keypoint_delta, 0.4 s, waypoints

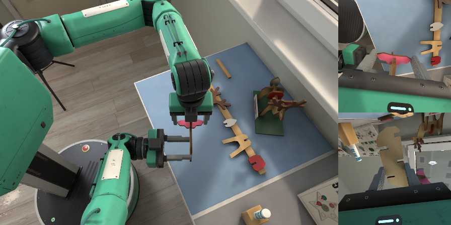R 19 667 236, 100 -1 -2, 2 0 100, 45. L 29 617 305, 2 100 -1, 100 -2 -2, 79. Base. Camera 798, -5 88 48, 100 6 0

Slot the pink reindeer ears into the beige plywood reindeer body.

R500499501500500510500500491 L500500498515500500485500500 B500500500
